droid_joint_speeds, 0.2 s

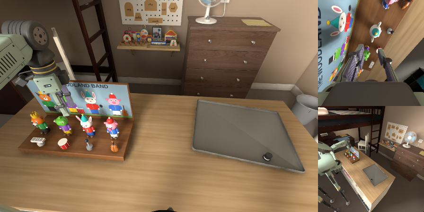R joints -90 109 81 87 72 99 -113, 615 376 980, 0 1 -100, -92 -39 -1, 38. Torso joints 614. Base. Head 5 42. Camera 239 7 1351, 74 6 -67, 9 -100 0

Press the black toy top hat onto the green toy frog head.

[-0.03, 0.03, -0.21, 0.78, -0.16, -0.06, -0.23, 0.69, 0.000, 0.000, 0.000, 0.00, 0.00, 0.00]
